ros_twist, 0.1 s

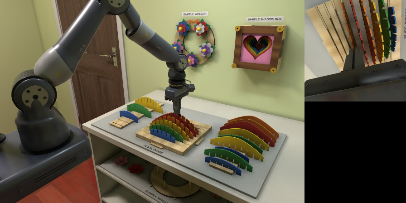R 536 -188 99, -1 0 -100, -100 0 1, 2. Base. Camera -189 -678 518, 70 61 -38, 64 -77 -5

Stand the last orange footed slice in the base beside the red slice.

twist: {linear: {x: 0.000, y: 0.000, z: 0.000}, angular: {x: 0.01, y: -0.04, z: 0.00}}
gripper: {position: 0.014}
cmd_vel: {linear: {x: 0.000, y: 0.000}, angular: {z: 0.00}}
